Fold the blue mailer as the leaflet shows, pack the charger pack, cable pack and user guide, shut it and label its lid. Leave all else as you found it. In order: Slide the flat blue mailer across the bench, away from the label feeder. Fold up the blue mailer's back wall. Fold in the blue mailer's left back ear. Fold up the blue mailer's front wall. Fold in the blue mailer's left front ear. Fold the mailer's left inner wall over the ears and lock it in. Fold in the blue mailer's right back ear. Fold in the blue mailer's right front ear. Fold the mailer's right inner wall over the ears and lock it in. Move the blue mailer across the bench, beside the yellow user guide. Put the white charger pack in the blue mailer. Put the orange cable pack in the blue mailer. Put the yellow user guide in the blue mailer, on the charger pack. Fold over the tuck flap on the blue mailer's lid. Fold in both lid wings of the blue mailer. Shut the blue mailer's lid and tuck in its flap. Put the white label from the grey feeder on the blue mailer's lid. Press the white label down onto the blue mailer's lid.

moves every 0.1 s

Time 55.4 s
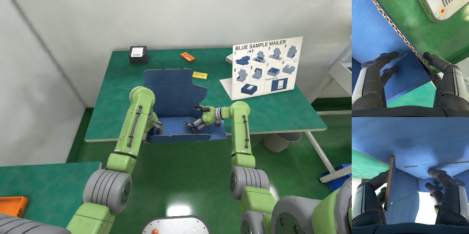C553 R519672376423558528470505405070t518458647i518545646m482543646r482458646e555630283 L470669350499600500439500421051t518535647i518467646m482464647r482536647e457615274

Rt500501499r500504500 L499490501507498495500
L499482500514496489500m500501500r500498500
L497477498520495485500t500497500i500503500m500504499r500497500
Rt500501500i500501502r500503500 L496477497522494485500t500492499i500509499m500510498r500492499
Rt500501500 L497482497518488489500t500488497i500514497m500515497r500487497
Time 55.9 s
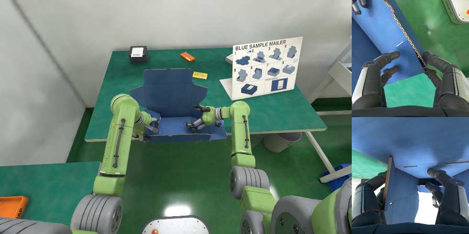C553 R519672376423558527470505405070t518457646i518543646m482543646r482457647e556630283 L469660350517594529449533421046t519533647i518472646m482467646r482532646e453620260

L498487498513481493500t500490498i500510498m500510498r500488498
Rr500505500e498504493 L499492499508476496500t499492499m500505500r500492499e500509477
Rt500502501 L499496499506474498500i500500501m500502500r500497500
Ri500502502 L501498500503481498500t500496500i500498501m500500501r500500501
Lt500497500i500497502m500498501r500502501
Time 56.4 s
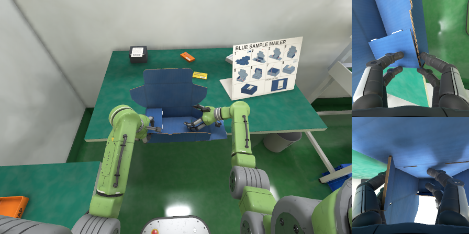C553 R519671376423558527470505405070t518457647i518543646m482543646r482456647e555630283 L468657349509589544479545413034t518528647i518478645m482475646r482523645e452623249

Rr500506500 Lt500498500i500497501r500503501
Li500497501m500497501r500503501
Lt500498499i500497500m500497500r500504500
L501501501
L499503501
Rt500502499r500506499 L499507501t500498500r500503501
